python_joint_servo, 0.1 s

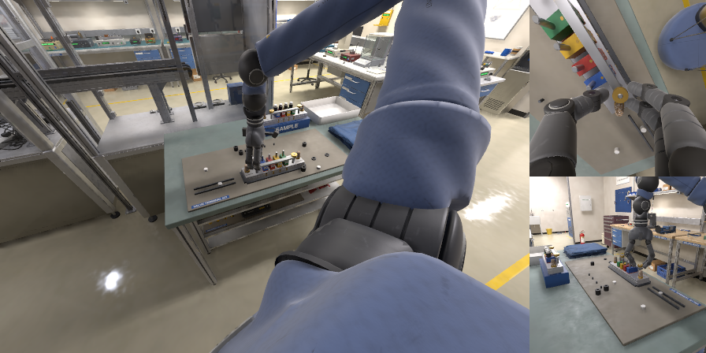R joints -19 125 8 130 -58 15 24, 528 -485 97, 0 0 -100, -49 87 0, 29, tips 0 -26 176, 15 26 178, -15 25 178. Torso joints 596. Base. Head -48 44. Camera 109 -69 585, 48 -53 -70, -74 -67 0
arm.servo_j([-0.338, 2.177, 0.138, 2.274, -1.009, 0.264, 0.417])
arm.gripper.move(0.029)
arm.move_thumb(0.000, -0.026, 0.176)
arm.move_index(0.015, 0.026, 0.178)
arm.move_middle(-0.015, 0.025, 0.178)
torso.move(0.596)
base.move(0.000, 0.000, 0.000)
head.move(-0.839, 0.766)

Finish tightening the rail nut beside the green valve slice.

arm.servo_j([-0.327, 2.180, 0.138, 2.275, -1.014, 0.273, 0.418])
arm.gripper.move(0.028)
arm.move_thumb(0.000, -0.025, 0.176)
arm.move_index(0.015, 0.024, 0.178)
arm.move_middle(-0.015, 0.023, 0.178)
head.move(-0.838, 0.766)
